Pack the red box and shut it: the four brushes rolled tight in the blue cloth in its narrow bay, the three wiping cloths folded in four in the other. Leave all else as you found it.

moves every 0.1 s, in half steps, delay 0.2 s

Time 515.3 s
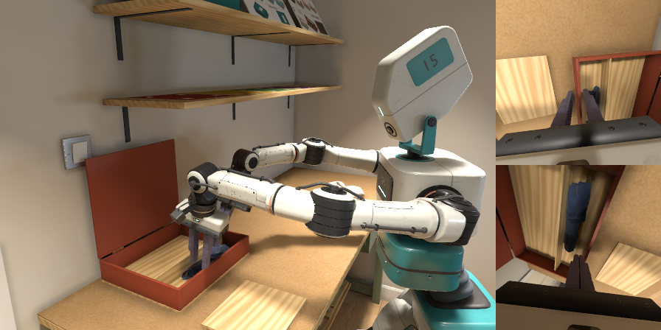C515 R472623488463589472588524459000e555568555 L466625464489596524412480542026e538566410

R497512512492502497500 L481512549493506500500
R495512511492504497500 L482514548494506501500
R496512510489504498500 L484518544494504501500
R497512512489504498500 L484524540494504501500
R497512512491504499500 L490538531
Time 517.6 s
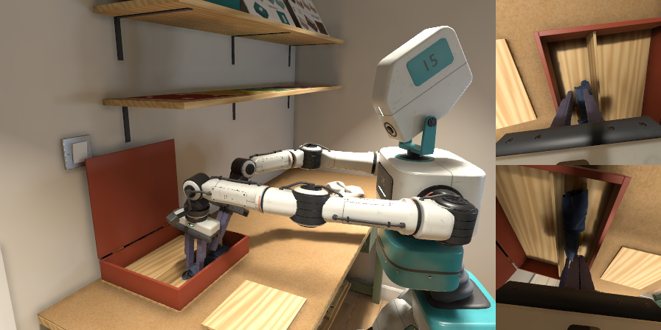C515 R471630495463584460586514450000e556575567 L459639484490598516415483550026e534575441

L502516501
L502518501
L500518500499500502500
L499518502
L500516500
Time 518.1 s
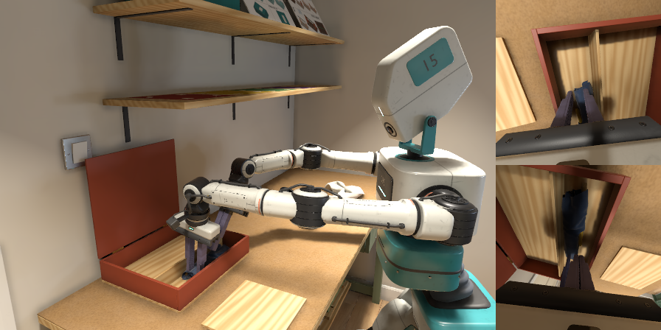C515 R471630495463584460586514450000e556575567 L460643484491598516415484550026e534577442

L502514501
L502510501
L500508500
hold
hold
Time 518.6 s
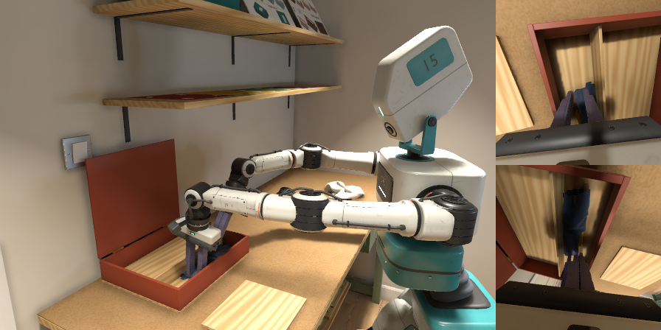C515 R471630495463584460586514450000e556575567 L460646484490598515415483550026e534578441

hold
hold
hold
hold
hold
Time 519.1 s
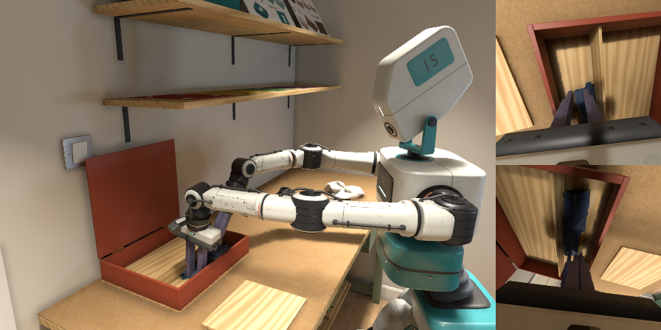C515 R471630495463584460586514450000e556575567 L459646484489598516415483550026e534578441

hold
hold
L502508501
hold
hold
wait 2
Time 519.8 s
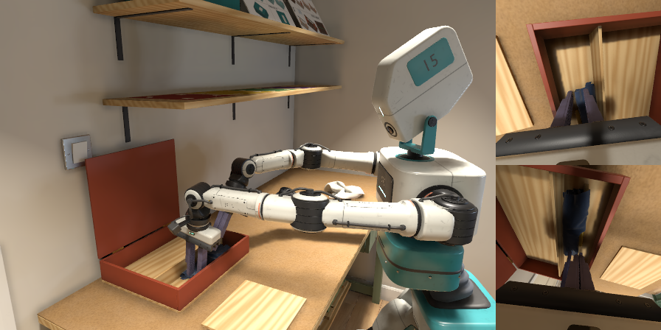C515 R471630495463584460586514450000e556575567 L459646484489598516415483550026e534578441

hold
hold
hold
hold
hold
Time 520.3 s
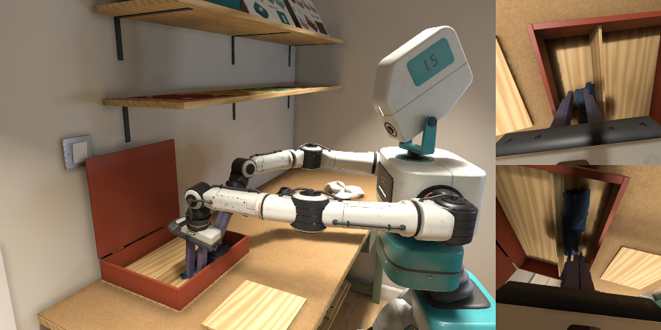C515 R471630495463584460586514450000e556575567 L459646484489598516415483550026e534578441

L502506501499500497495
hold
L499508502
L499506502500500500496
L499506502
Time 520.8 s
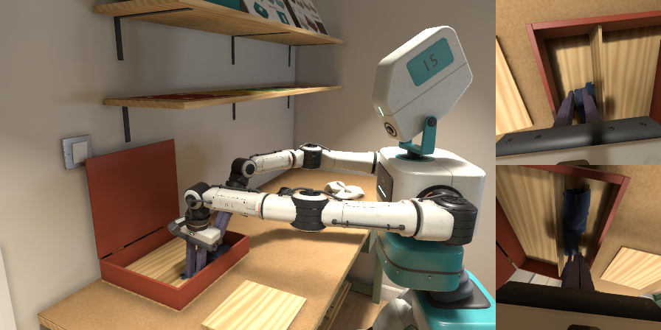C515 R471630495463584460586514450000e556575567 L459646484490598515415484549021e534579442

L499508502498500499496
L499508502
L499508502498500499496
L499508502
L499508502500500500497
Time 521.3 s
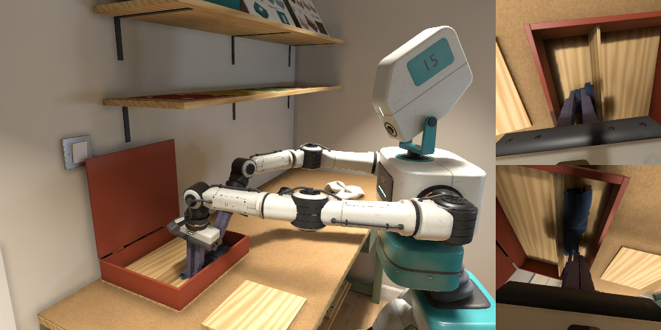C515 R471630495463584460586514450000e556575567 L459646485490598515415483549008e534579445

L499506502
L499506502499500497497
L501508503
hold
L500506500500500500505
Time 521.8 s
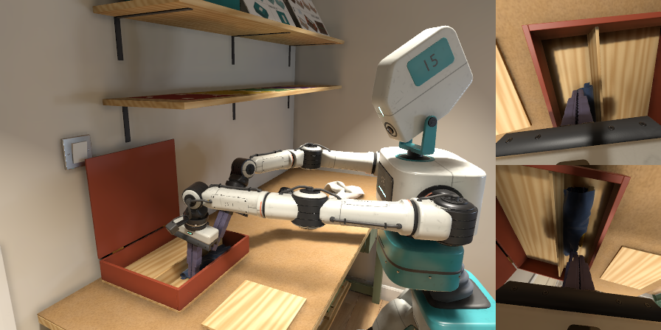C515 R471630495463584460586514450000e555575567 L458646485490598515414484549002e535579449

L502506501
hold
hold
hold
hold
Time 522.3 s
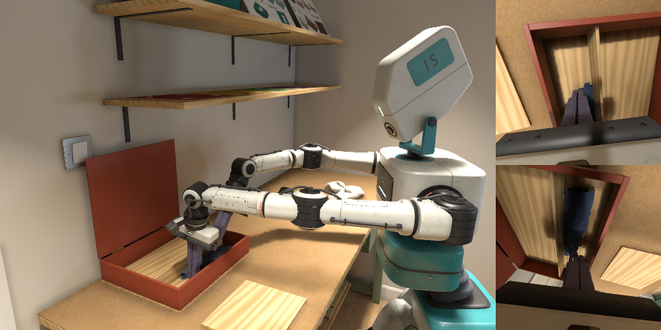C515 R471630495463584460586514450000e556575567 L458646485490598515414484549002e535579448

hold
L500502500
L498502499500502500500
L498502496
L497500493502502501500
L495500492
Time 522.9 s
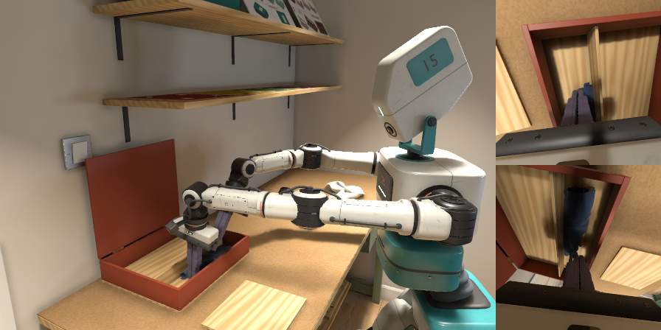C515 R471630495463584460586514450000e556575567 L458646485490598516415484550002e535579449

L494498491501500503500
L495500492
L495500490
L494500491502500501500
L494500491
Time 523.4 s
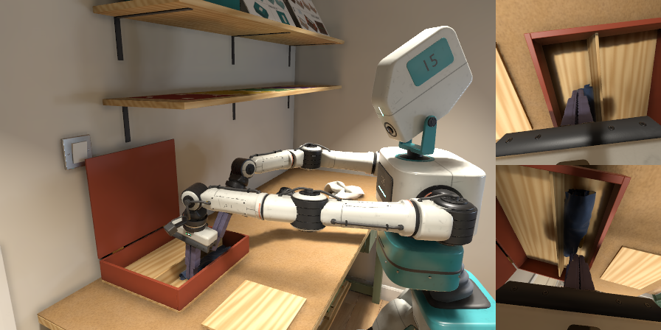C515 R471630495463584460586514450000e556575567 L457646483489598516415482550002e534579444

L495500490
L495500492
L495500492
L496500495501500503500
hold
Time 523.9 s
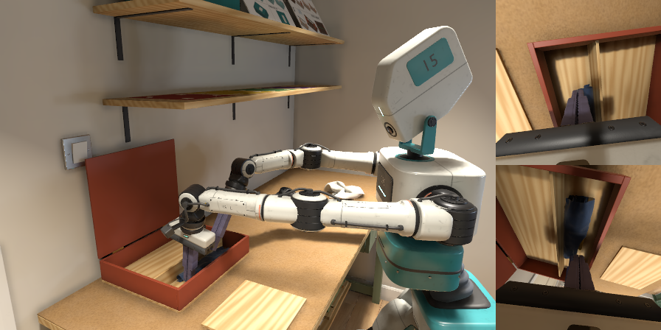C515 R471630495463584460586514450000e556575567 L455646480488598517415481550002e534579445

L499500497500500500500
hold
hold
hold
R497506493
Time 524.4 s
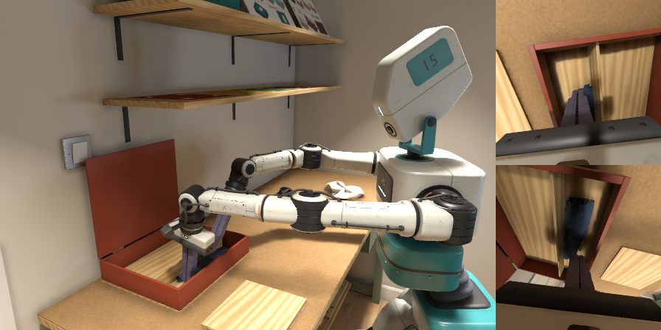C515 R471630495463584460586514450000e556575567 L455646480488598517415481550002e534579443

R493512489498500499500
R488518481 L497500501503500499500
R486522477
R484522473
R484524473 L499500502502500501500
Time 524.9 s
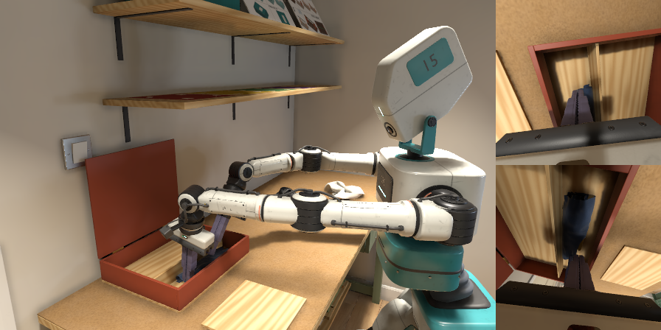C515 R469633492464584460586513450000e555577563 L455646480488598518415480550002e534579444

R484524473
R483524475 L497498501503500499500
R485528479
R487528483 L499500502503500499500
R492524486
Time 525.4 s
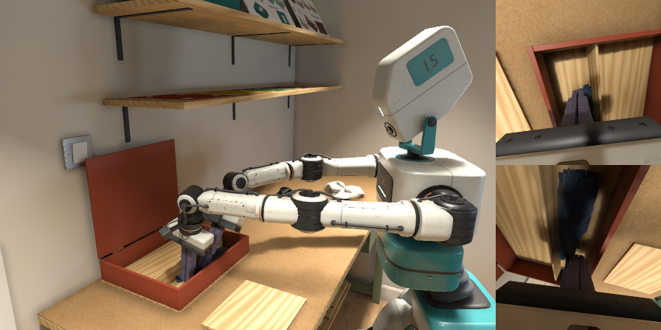C515 R465640485464584460586513451000e554581551 L454645480488597520415480549002e534580444

R495520492 L498500499
hold
hold
R501500498
hold
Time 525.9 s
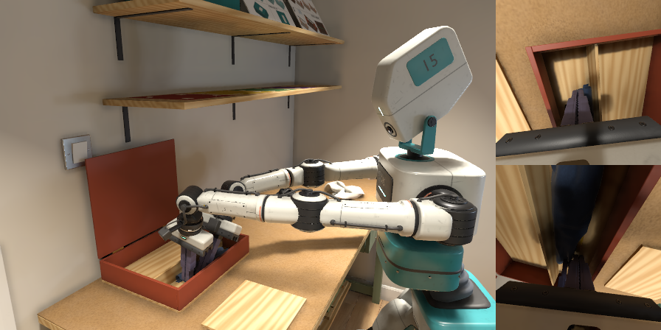C515 R463645482464584460586513450000e554585544 L454645480488597521415479549002e535580446

hold
R499504502
R499508502
R497510501
R497508501
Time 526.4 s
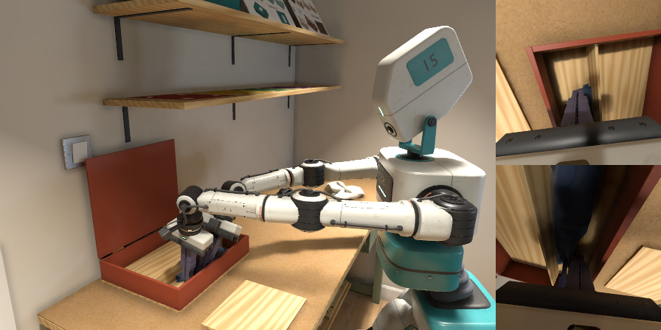C515 R463645482463584460586514450000e554585544 L454645480488597521415479549002e535580446

R499506502
hold
hold
hold
L498502499
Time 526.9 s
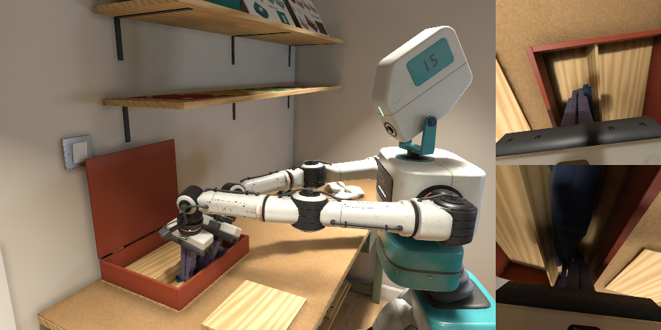C515 R463647482463584460586513450000e554586544 L454645480488597521415479549002e535580446

L496500495
L495500492499500502500e499498487
L495500492
L494500491
L496500495502500501500e499502487
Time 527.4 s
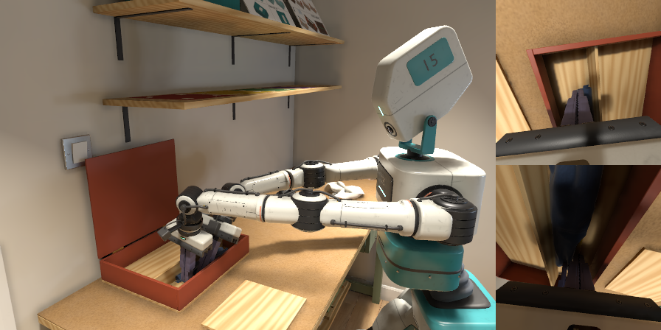C515 R463647482463584459586513450001e554586544 L454645479487597520416479549002e535580446

L495500492e496500476
L495500490499500502500
L494500494499500502500
L494502494
L495500492499500502500
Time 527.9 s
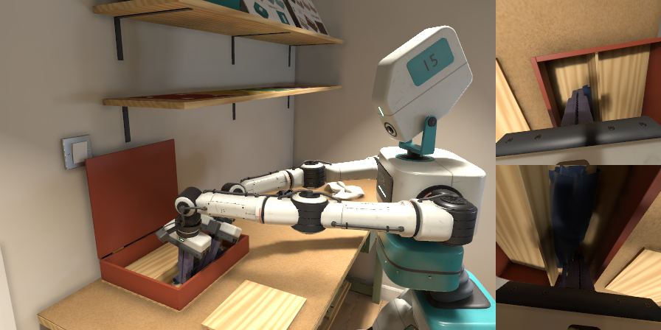C515 R463647483463584459586513450001e554586544 L452645477486597520416478549002e534580443

L495500492
L494500491501498503500
L494500494
L494500491499500502500
L496500495
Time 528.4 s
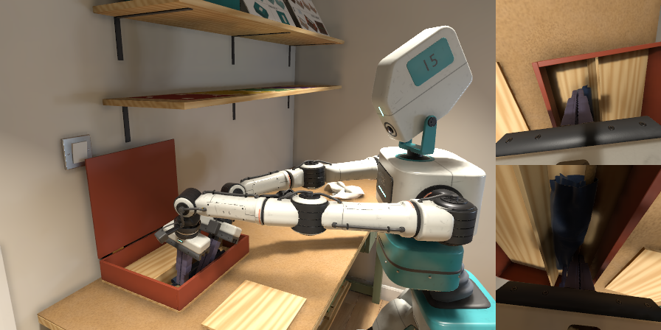C515 R463647483463584459586513450001e554586544 L451645475484597520416476549002e534580441

hold
L498500496
hold
hold
hold
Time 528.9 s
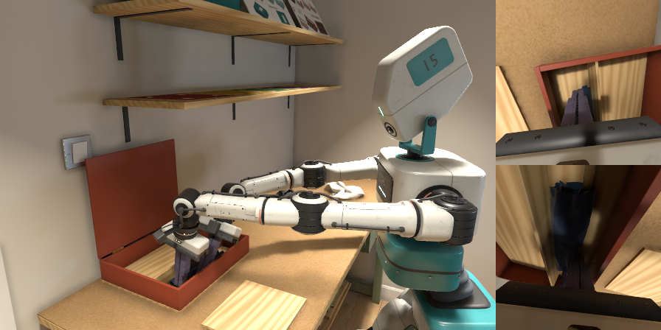C515 R463647483463584459586513450001e554586544 L450645474484597520416476549002e534580442

hold
L498502499
L499502497501500503500
L498500496
L496500491
